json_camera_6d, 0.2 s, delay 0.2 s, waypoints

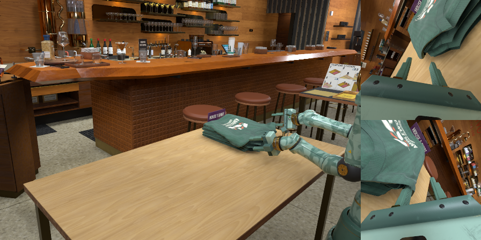R 543 -1 1674, -68 4 73, 7 -99 12, 46. L 361 117 1420, -67 7 74, 42 85 30, 46. Base. Camera 597, 3 -95 -30
{"right": {"position": [0.543, -0.001, 1.674], "rotation": [-0.732, -0.136, -0.667, 0.074, -0.990, 0.121], "gripper": 0.046}, "left": {"position": [0.361, 0.117, 1.420], "rotation": [0.610, -0.515, 0.602, 0.421, 0.855, 0.304], "gripper": 0.046}, "base": [0.000, 0.000, 0.000]}

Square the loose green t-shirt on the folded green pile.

{"right": {"position": [0.533, -0.009, 1.679], "rotation": [-0.732, -0.076, -0.677, 0.041, -0.997, 0.067], "gripper": 0.046}, "left": {"position": [0.362, 0.116, 1.421], "rotation": [0.610, -0.515, 0.602, 0.421, 0.855, 0.304], "gripper": 0.046}, "base": [0.000, 0.000, 0.000]}
